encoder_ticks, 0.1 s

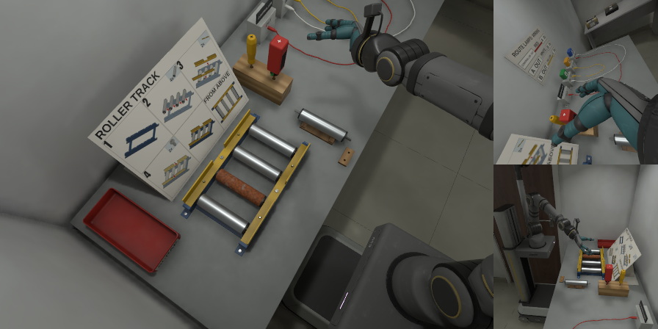R joints 52 13 15 105 -5 3 97, 532 -326 344, 94 7 -35, -7 -93 -37, 81, tips 13 -10 103, 18 89 104, 3 90 105. Torso joints 557. Base. Camera 402 176 813, 19 -30 -94, -84 -54 0
2639,2193,2222,3237,1992,2083,3149,81,13,-10,103,18,89,104,3,90,105,557,0,0,2048

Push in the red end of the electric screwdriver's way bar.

2501,2328,2061,3249,2090,1920,2956,81,13,-10,103,18,89,104,3,90,105,556,0,0,2048
